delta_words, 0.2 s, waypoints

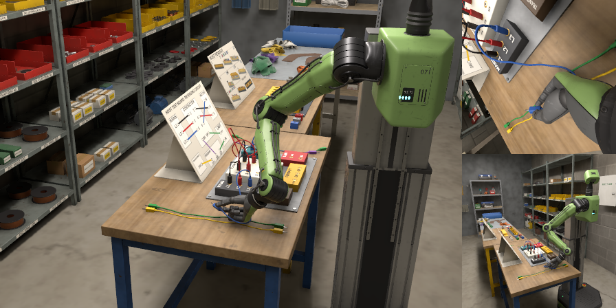R -22 829 1493, -95 17 26, 26 89 38, 2, tips 14 34 125, 16 57 126, 7 45 63, -10 43 56. Base. Camera 1676, 0 40 92, 100 -1 0

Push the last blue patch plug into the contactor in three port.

R right 22 up 3 near 9 tipnear 7 cw 5 tipleft 2 close 2t502512497i502489496r500500500 B500500500
